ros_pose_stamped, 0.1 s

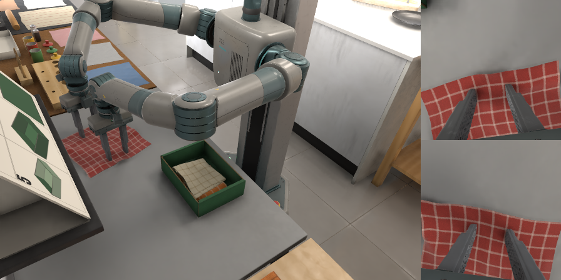R 649 -145 796, -1 1 -100, -96 -27 0, 51. L 608 24 795, 0 0 -100, 99 13 0, 51. Base. Camera 826 875 1549, -45 -63 -64, -83 55 4
right_pose: {position: {x: 0.6494, y: -0.1445, z: 0.7960}, orientation: {x: -0.796, y: 0.606, z: 0.004, w: 0.000}}
right_gripper: {position: 0.0509}
left_pose: {position: {x: 0.6078, y: 0.0243, z: 0.7954}, orientation: {x: -0.658, y: -0.753, z: 0.000, w: 0.003}}
left_gripper: {position: 0.0511}
base: {forward: 0.0000, left: 0.0000, turn_left: 0.000}

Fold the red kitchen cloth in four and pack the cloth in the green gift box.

right_pose: {position: {x: 0.6492, y: -0.1444, z: 0.7936}, orientation: {x: -0.795, y: 0.607, z: 0.005, w: 0.000}}
left_pose: {position: {x: 0.6076, y: 0.0240, z: 0.7937}, orientation: {x: -0.658, y: -0.753, z: -0.001, w: 0.002}}
base: {forward: -0.0001, left: 0.0000, turn_left: 0.000}
